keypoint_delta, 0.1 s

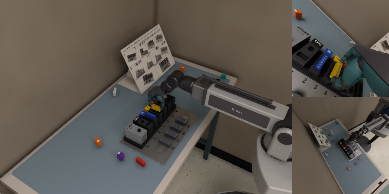R 66 1013 1115, 8 100 -2, -84 8 53, 24, tips 15 14 122, 15 74 123, 7 32 70, -8 29 64, -17 31 57. Base. Camera 1142, 1 65 76, 100 -1 0

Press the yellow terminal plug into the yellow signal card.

R501504502485502502509500486t500512498i502487499m500500500r500500499l501500501
